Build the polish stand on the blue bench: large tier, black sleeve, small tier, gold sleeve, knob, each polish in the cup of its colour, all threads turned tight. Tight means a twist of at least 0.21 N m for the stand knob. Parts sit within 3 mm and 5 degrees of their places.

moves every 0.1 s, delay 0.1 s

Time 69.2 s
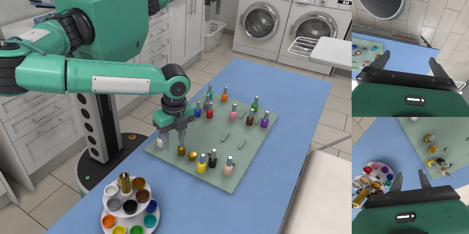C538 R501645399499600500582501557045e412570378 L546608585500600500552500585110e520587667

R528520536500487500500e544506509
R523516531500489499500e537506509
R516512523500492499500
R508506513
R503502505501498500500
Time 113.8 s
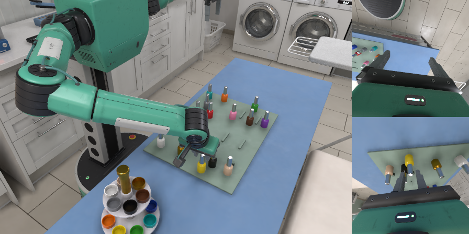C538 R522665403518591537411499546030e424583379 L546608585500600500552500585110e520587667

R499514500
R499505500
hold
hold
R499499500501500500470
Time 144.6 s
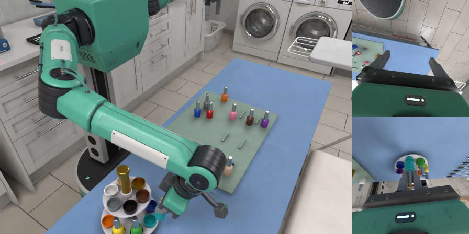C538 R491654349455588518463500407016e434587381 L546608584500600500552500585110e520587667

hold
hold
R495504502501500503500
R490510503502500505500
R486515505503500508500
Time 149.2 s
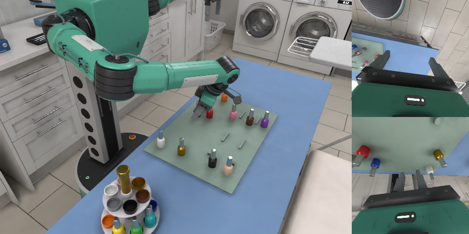C538 R519656451459591509476499403031e462585397 L546608585500600500552500585110e520587667

R509498554
R508498552500499500500
R507498544500498500500
R504498531
R502499517
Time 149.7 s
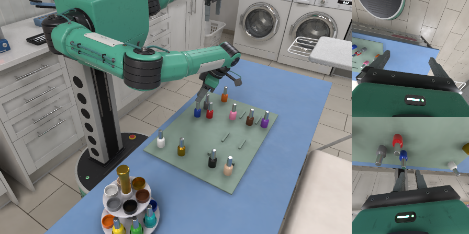C538 R524655478458590508479499402031e478587411 L546608585500600500552500585110e520587667

R500499507
hold
hold
hold
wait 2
R499499498
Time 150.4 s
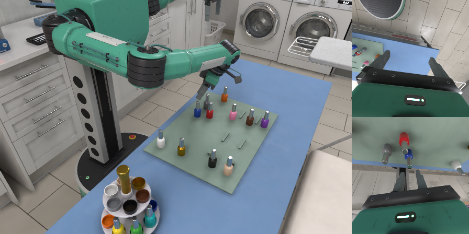C538 R524655481458590508479499402031e480587414 L546608585500600500552500585110e520587667

hold
hold
hold
R498507500
R498516500
R498525500
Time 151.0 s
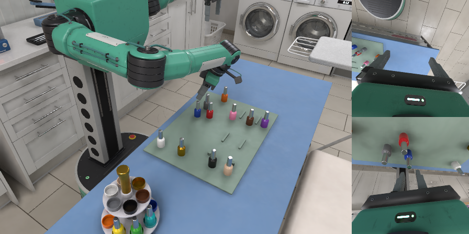C538 R524656480458590508479499402031e480588414 L546608585500600500552500585110e520587667

R498529500
R499526500
R499518500
R499510500
hold
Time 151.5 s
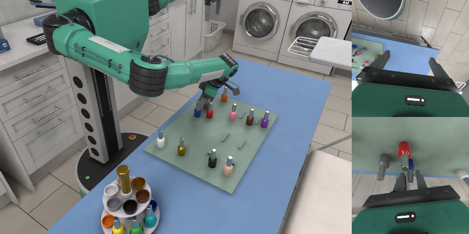C538 R524669480458590508479499402031e480595415 L546608585500600500552500585110e520587667

hold
R498499500501500499470
hold
R499499499500500500500
hold
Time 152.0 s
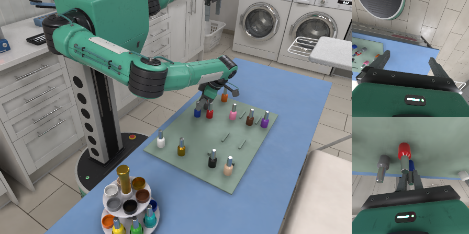C538 R524670480459591509479500402016e480596415 L546608585500600500552500585110e520587667

hold
hold
R498490500
R498479499
R498465496500497500500
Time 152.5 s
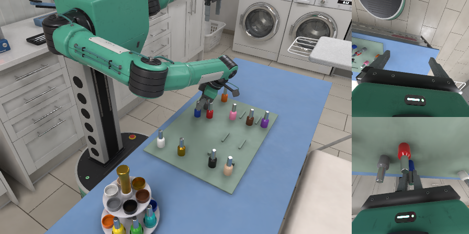C538 R524669480458590508479499402016e480595415 L546608585500600500552500585110e520587667

R496457490500495500500
R492460474500493501500e489474487
R489471458500492502500
R487481449500492502500
R487489446500492501500
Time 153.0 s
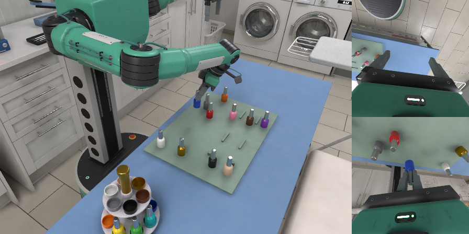C538 R522651470457590504489499401016e475584408 L546608585500600500552500585110e521587667

R486494445500492501500
R485495445500493501500
R486494445500493501500e473493479
R486494446500493501500e476482484
R486495445499493501500e476481486
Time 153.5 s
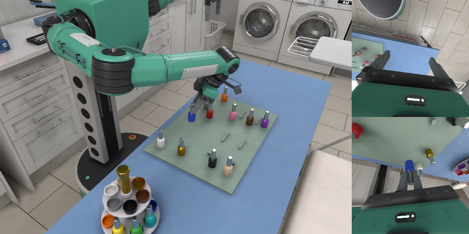C538 R515647442455589499502500400016e460580395 L546608585500600500552500585110e520587667

R486495445499493500500e476490486
R487494444500493501500e474493486
R486494445500493501500e480486491
R486495445499493501500e480486492
R486494445499493500500e481491492
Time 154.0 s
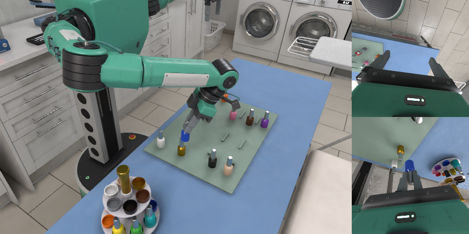C538 R508645412454589493515500401016e447573388 L546608585500600500552500585110e520587667

R486495445499492501500e479499491
R486495445499492501500e482501492
R484500446500492501500e481503492
R481506449500492501500e480505492
R477516457499492501500e480508492
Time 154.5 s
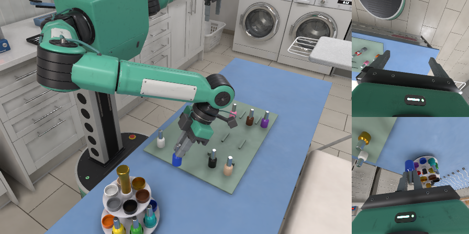C538 R501643384454588487528500404016e436571384 L546608585500600500552500585110e520587667

R476523466499493500500e483508493
R481522479499495500500e487508495
R487516490500496500500
R493508497
hold
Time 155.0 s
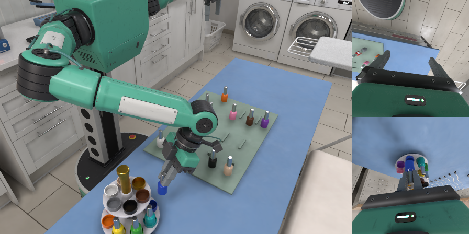C538 R491653368455587481539500408016e427575380 L546608584500600500552500585110e520587667

R499500500
hold
R498500500499500501500
R495504499498500503500
R492509497498500505500
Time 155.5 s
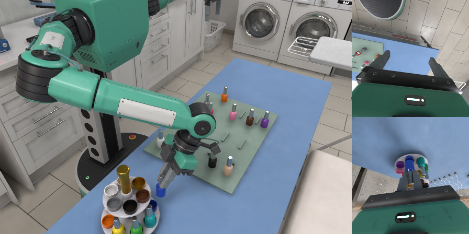C538 R490654368454587480540500408016e427575380 L546608585500600500552500585110e520587667

R487515495497500507500
R485517495496500508500
R488517496498500504500
R493514497500500499500
R494510498502500494500
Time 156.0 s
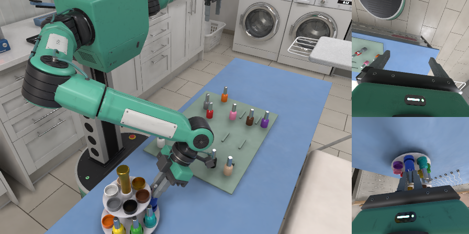C538 R484662365446581477539500408016e429579380 L546608585500600500552500585110e520587667

R495506499504500492500
R495504499504500491500
R496503499504500492500
R497503499503500493500
R498503499502500495500
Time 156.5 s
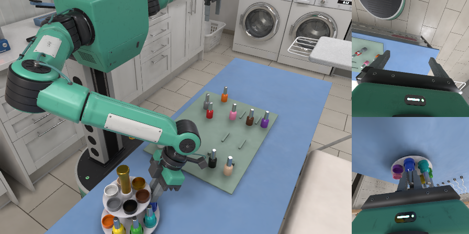C538 R482666365458589482540500408016e420580378 L546608585500600500552500585110e520587667

hold
hold
R499500501
hold
R499500501500500500511
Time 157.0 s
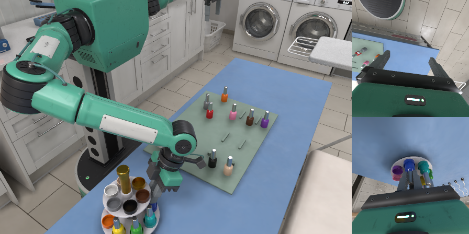C538 R482666365461590483540500408016e418581378 L546608585500600500552500585110e520587667

hold
hold
hold
R500498500
R505493503
R512486506500500499504
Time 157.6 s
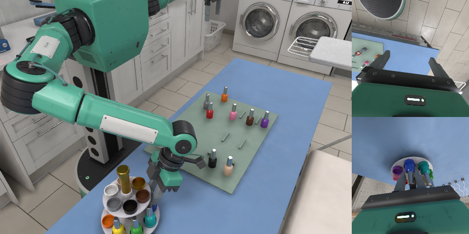C538 R482666365460590483540500408027e418581378 L546608585500600500552500585110e520587667

R522478511501501498500
R531473516502503497500
R539475524502505494500e528489508
R542482531503506491500
R542490537503507490500
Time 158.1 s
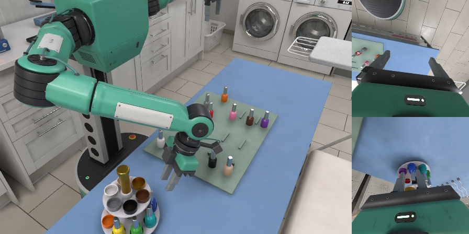C538 R496656371464592486536500407031e426577380 L546608585500600500552500585110e520587667

R542495540504507490500
R541499541503507490500
R540501541503507490500
R540501542503507489500
R540500540502507489500e525503511
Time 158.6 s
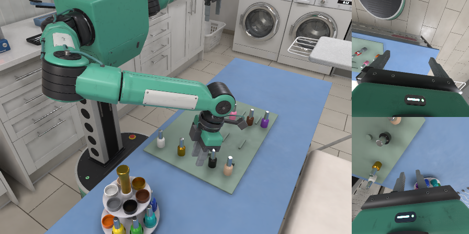C538 R519654392480598495523500403031e439577384 L546608585500600500552500585110e520587667

R540500541502507489500e527501513
R540500541502507489500
R540501540502507490500
R540500540501507490500
R539500540501507489500
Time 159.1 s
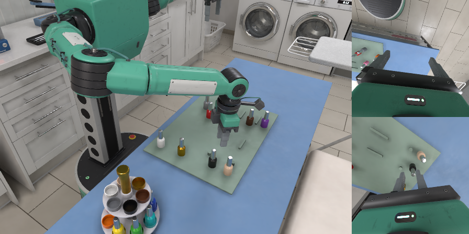C538 R541655413498600500510500401031e453579391 L546608585500600500552500585110e520587667

R539500539501507489500
R540500540500507489500
R540500540500507489500
R540500540500507489500e531501528
R540499539499507489500
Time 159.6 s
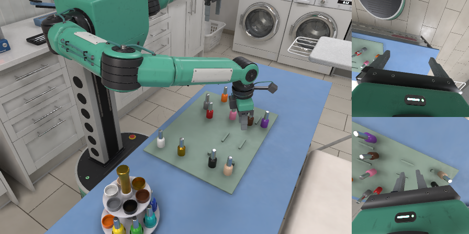C538 R562655435517599499497500400031e468581402 L546608585500600500552500585110e520587667

R540499538499507489500
R539499539499507489500
R537499536499507490500
R534498533498506491500
R526499525498505492500
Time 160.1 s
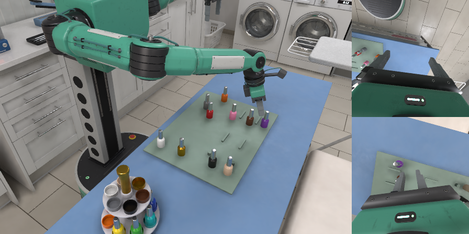C538 R584655455534594495484500401031e483582418 L546608585500600500552500585110e520587667

R517499516499503494500
R507499506
hold
hold
hold
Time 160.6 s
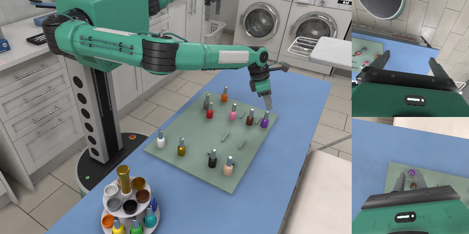C538 R592655463541591492480500402031e488584427 L546608585500600500552500585110e521587667

R499507500
R499516500
R498525500
R499528500
R498525500
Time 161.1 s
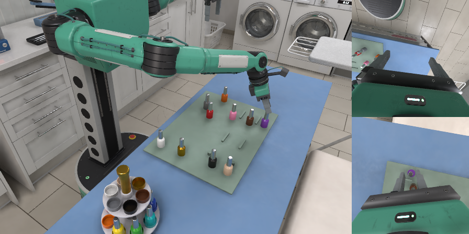C538 R592662463541591491480500402031e489587427 L546608585500600500552500585110e520587667

R498518500
R499509500
R499502500
hold
R498499500500501500470
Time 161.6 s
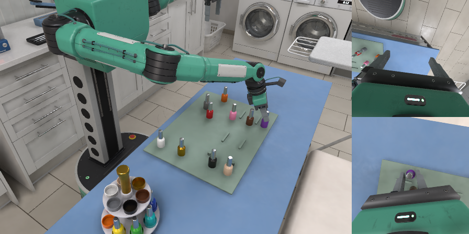C538 R593670463541591492480500402031e489592429 L546608585500600500552500585110e521587667

hold
hold
hold
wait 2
R498489499
R497479499
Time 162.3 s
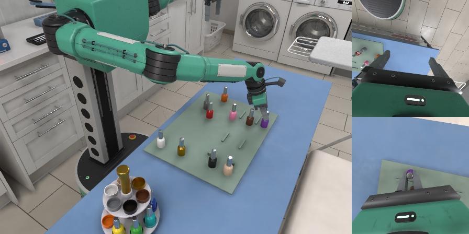C538 R592670463541591491479500402016e490592429 L546608585500600500552500585110e521587667

R492470494500506499500
R484469489500512499500
R472475480500516499500e488475481
R462486474500518500500
R455494468500520500500
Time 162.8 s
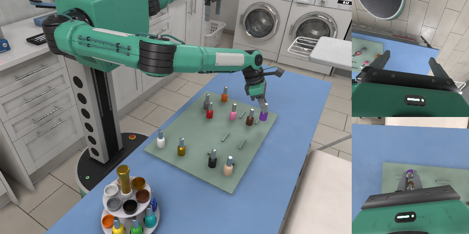C538 R586658459540590485465500406016e486582422 L546608585500600500552500585110e521587667

R451497466500520500500
R449498465499520500500
R450499466499520500500
R449498466499521500500e473489475
R449499466500521500500e472490476
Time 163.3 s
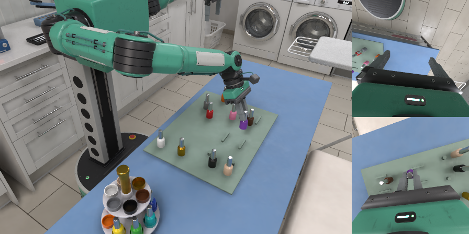C538 R562656442534590471435500424016e472575406 L546608585500600500552500585110e520587667

R449498466500520500500
R449499466499520500500
R450499466499520500500
R449499466499521500500e468496480
R448499466500520501500e466496481
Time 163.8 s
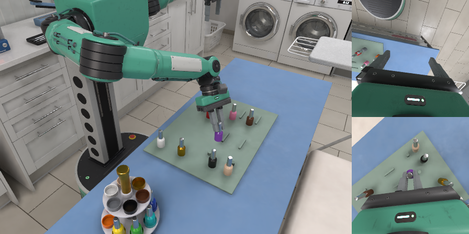C538 R536655425522589460412500453016e455571393 L546608585500600500552500585110e520587667

R448499466499520501500e464498481
R449499467499520500500e464500483
R448499467499521500500e462501484
R449498467500520501500e461502486
R449498467499520501500e458504486
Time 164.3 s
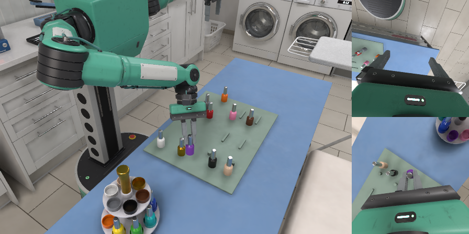C538 R509654408506588454401500487016e435570384 L546608585500600500552500585110e520587667

R449499467499520500500e456504488
R450499466499521500500e456504490
R456499465499520501500e461504493
R463498466499517501500e465506495
R473499472500514501500e474505497
